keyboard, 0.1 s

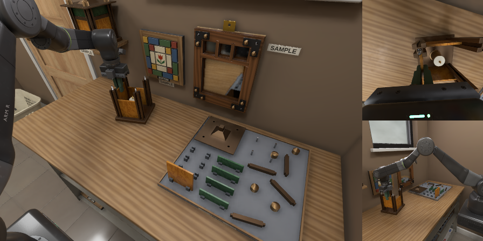R -299 457 757, 1 100 0, 98 -1 -21, 5. Base. Camera 596, -2 66 75, 100 3 0

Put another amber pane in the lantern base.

> f8 x5
